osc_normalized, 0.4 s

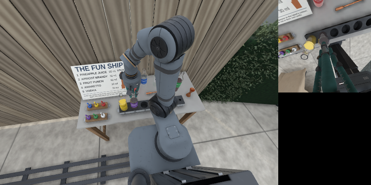R 391 140 224, 0 0 -100, 45 -89 0, 26. Camera 8 158 840, 54 -8 -84, -15 -99 0

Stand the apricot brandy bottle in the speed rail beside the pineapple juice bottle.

[0.001, 0.001, -0.012, 0.000, 0.000, 0.000, -0.03]
